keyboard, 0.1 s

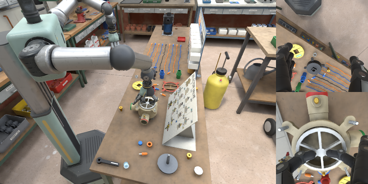R 26 750 748, -1 100 0, -97 -1 24, 21, tips 0 -23 129, 23 90 139, 0 16 131, -23 83 142. L -213 571 1194, 0 100 0, -29 0 96, 126, tips 0 76 145, 23 -74 147, 0 -74 147, -23 -74 147. Base. Camera 857, -3 65 76, 100 5 0

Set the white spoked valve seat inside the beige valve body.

R> a1 f2 x15
